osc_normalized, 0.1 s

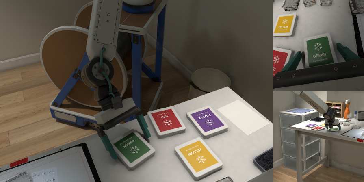R 489 -848 22, 56 -35 -75, -53 -85 0, 110. Camera 657 -1279 607, -25 72 -64, 95 33 0

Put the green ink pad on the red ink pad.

[0.005, -0.004, -0.006, 0.000, 0.000, 0.000, -0.60]
